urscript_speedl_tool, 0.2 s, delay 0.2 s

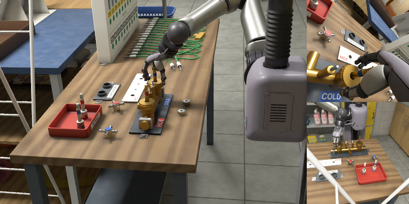R -29 603 1390, 1 100 0, -76 1 64, 58, tips 13 4 105, 20 75 105, 6 74 105, -9 34 55. Base. Camera 1495, -3 44 90, 100 6 0

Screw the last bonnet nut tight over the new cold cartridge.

speedl(in_tool([-0.004, -0.003, 0.020, 0.01, 0.00, -2.12]), a=5)
rq_move(70)
set_thumb([0.000, 0.000, 0.000])
set_index([0.000, 0.000, 0.000])
set_middle([0.000, 0.000, 0.000])
set_ring([0.000, 0.000, 0.000])
set_base([0.000, 0.000, 0.00])
